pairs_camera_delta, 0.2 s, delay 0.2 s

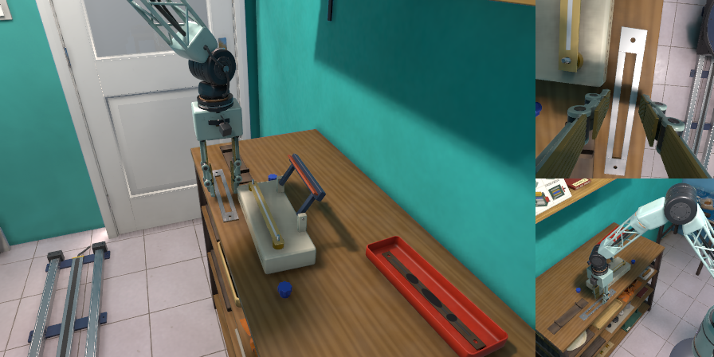R -127 19 1072, 2 85 52, -97 14 -21, 50. Camera 613, -2 -85 -52

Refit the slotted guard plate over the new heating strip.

position x=+0 y=+15 z=+9 rotation rx=+0.1 ry=+0.1 rz=+0.0 grip=-1
